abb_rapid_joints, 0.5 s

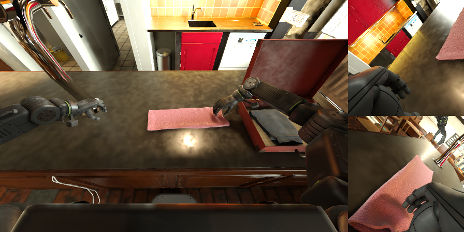R joints 73 48 -86 64 125 -74 -91, 545 -265 44, -1 5 -100, -11 99 5, 42, tips 12 12 105, 17 66 105, 3 67 105, -10 67 102, -23 69 92. L joints 62 91 -75 120 77 -32 9, 468 342 134, 16 -7 -98, -90 41 -17, 32, tips 13 -17 105, 17 -62 105, 3 -62 105, -10 -62 102, -23 -64 92. Torso joints 853. Base. Head 0 52. Camera 129 1 556, 61 0 -79, 0 -100 0
T_ROB_R: MoveAbsJ [72.8,48.1,-86.3,63.7,124.7,-73.6,-91.2], vmax, fine, tool0;
T_ROB_R: g_MoveTo 42.3;
T_ROB_R: Set_thumb [12.4,11.7,104.6];
T_ROB_R: Set_index [17.5,66.4,105.2];
T_ROB_R: Set_middle [3.3,66.8,105.4];
T_ROB_R: Set_ring [-10.4,67.3,102.2];
T_ROB_R: Set_little [-23.1,68.9,91.8];
T_ROB_L: MoveAbsJ [62.5,91.5,-74.8,119.9,77.3,-32.1,8.9], vmax, fine, tool0;
T_ROB_L: g_MoveTo 32.4;
T_ROB_L: Set_thumb [12.7,-16.8,104.6];
T_ROB_L: Set_index [17.5,-61.7,105.2];
T_ROB_L: Set_middle [3.4,-61.9,105.0];
T_ROB_L: Set_ring [-10.2,-61.7,102.2];
T_ROB_L: Set_little [-23.1,-63.9,91.7];
Set_torso [852.7];
Set_base [0.0,0.0,0.0];
Set_head [0.1,51.9];

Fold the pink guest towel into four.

T_ROB_R: MoveAbsJ [74.8,48.2,-88.8,64.9,125.5,-72.9,-90.3], vmax, fine, tool0;
T_ROB_R: g_MoveTo 42.2;
T_ROB_R: Set_thumb [12.6,11.8,104.6];
T_ROB_R: Set_index [17.6,67.3,105.1];
T_ROB_R: Set_middle [3.3,66.7,105.5];
T_ROB_R: Set_ring [-10.8,67.5,101.7];
T_ROB_R: Set_little [-23.4,69.2,91.3];
T_ROB_L: MoveAbsJ [62.4,91.5,-74.9,119.9,77.2,-32.0,9.0], vmax, fine, tool0;
T_ROB_L: g_MoveTo 32.3;
T_ROB_L: Set_thumb [12.7,-15.9,104.8];
T_ROB_L: Set_index [17.6,-61.9,105.2];
T_ROB_L: Set_middle [3.4,-62.4,105.2];
T_ROB_L: Set_little [-23.6,-63.7,92.2];
Set_base [0.1,0.0,0.0];
